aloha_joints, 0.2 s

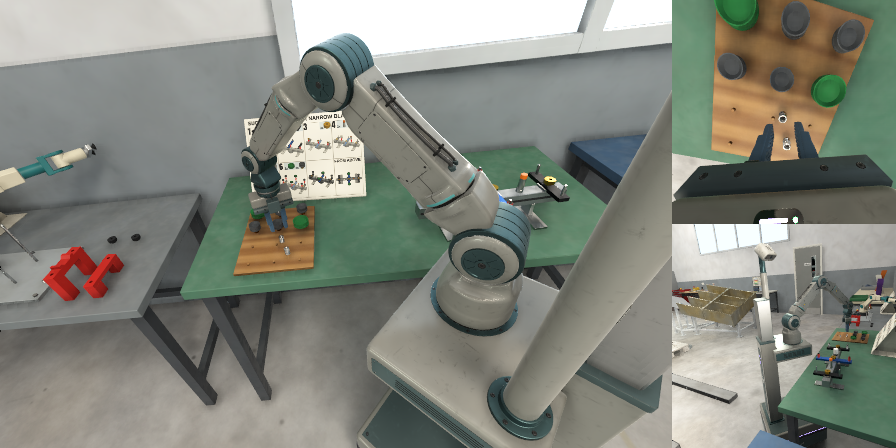R joints -11 42 -6 93 5 46 30, 612 63 879, 0 -1 -100, -46 -89 1, 29. Torso joints 512. Base. Camera -33 451 1451, 56 -54 -63, -75 -66 -9
[-0.191, 0.729, -0.107, 1.623, 0.089, 0.797, 0.525, 0.26, 0.512, 0.000, 0.000, 0.000]

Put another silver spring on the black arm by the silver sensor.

[-0.191, 0.737, -0.104, 1.625, 0.092, 0.781, 0.526, 0.26, 0.512, 0.000, 0.000, 0.000]
